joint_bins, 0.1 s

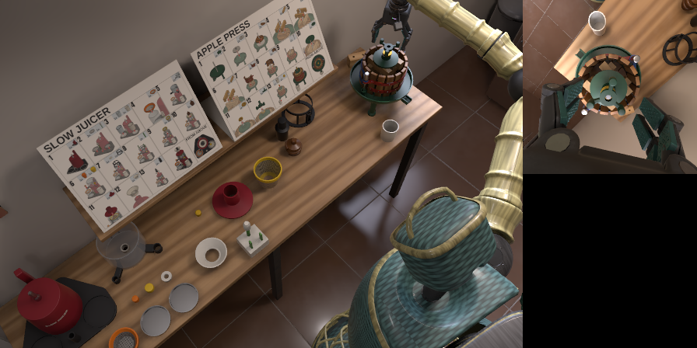R joints 116 56 74 74 -77 -100 -109, 819 -530 1066, -1 3 -100, 81 58 1, 90. Torso joints 528. Base. Camera -47 446 2323, 45 -22 -87, -52 -85 -5

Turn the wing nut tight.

127 129 128 130 127 130 126 206 129 128 128 128
